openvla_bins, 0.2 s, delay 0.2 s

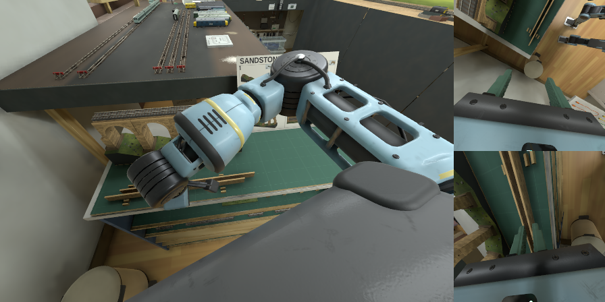R -124 102 447, -7 28 96, 13 96 -27, 14. L -390 -26 222, 0 64 77, 44 69 -58, 70. Base. Head -26 50. Camera 474, 0 -64 -77

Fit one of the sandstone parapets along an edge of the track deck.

127 131 137 128 128 128 33 128 128 128 128 128 128 161 128 128 128 128 128
